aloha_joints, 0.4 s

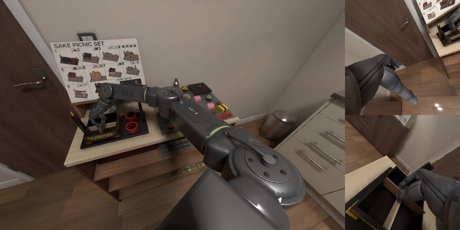R joints 84 18 -88 48 115 -58 -50, 661 -55 888, 1 5 -100, 34 94 5, 0, tips 13 32 105, 20 46 105, 5 45 106, -9 36 48, -18 35 44. L joints 8 116 20 115 107 -71 33, 429 343 1162, 0 0 -100, -100 0 0, 81, tips 13 10 103, 18 -89 104, 3 -90 105, -11 -90 102, -24 -88 86. Torso joints 655. Base. Head -42 43. Camera 115 -55 1331, 54 -50 -68, -67 -74 0
[0.137, 2.023, 0.355, 2.002, 1.859, -1.239, 0.576, 1.00, 0.013, 0.010, 0.103, 0.018, -0.089, 0.104, 0.003, -0.090, 0.105, -0.011, -0.090, 0.102, -0.024, -0.088, 0.086, 1.460, 0.320, -1.530, 0.837, 2.010, -1.005, -0.867, 0.00, 0.013, 0.032, 0.105, 0.020, 0.046, 0.105, 0.005, 0.045, 0.106, -0.009, 0.036, 0.048, -0.018, 0.035, 0.044, 0.655, 0.000, 0.000, 0.000, -0.739, 0.744]

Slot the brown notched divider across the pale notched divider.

[0.137, 2.022, 0.355, 2.002, 1.859, -1.239, 0.576, 1.00, 0.013, 0.010, 0.103, 0.018, -0.089, 0.104, 0.003, -0.090, 0.105, -0.011, -0.090, 0.102, -0.024, -0.088, 0.086, 1.437, 0.299, -1.520, 0.792, 2.016, -1.011, -0.898, 0.00, 0.013, 0.040, 0.102, 0.019, 0.042, 0.104, 0.004, 0.040, 0.103, -0.009, 0.036, 0.048, -0.018, 0.034, 0.044, 0.655, 0.000, 0.000, 0.000, -0.738, 0.744]
